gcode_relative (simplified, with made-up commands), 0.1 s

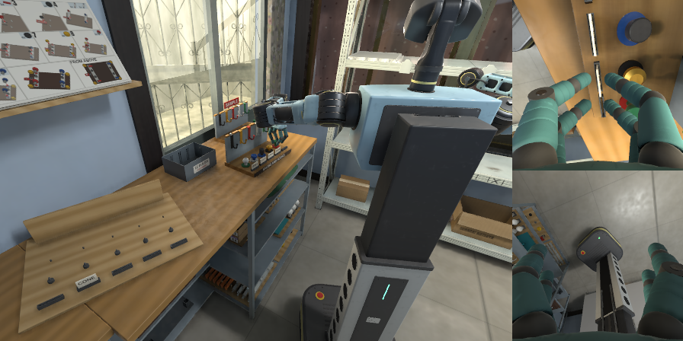R 348 -301 271, 0 0 -100, -68 -73 0, 112, tips 19 -66 131, 19 66 131, -19 66 131, -19 -66 131. L 526 410 109, 0 0 -100, 61 79 0, 14, tips 19 15 131, 19 -15 131, -19 -15 131, -19 16 131. Base. Camera -724 376 676, 85 10 -52, 12 -99 0

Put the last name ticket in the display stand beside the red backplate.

T2 G91 G1 X-13.4 Y7.4 Z0.5 A-0.1 B-0.2 C-9.4 S14.2
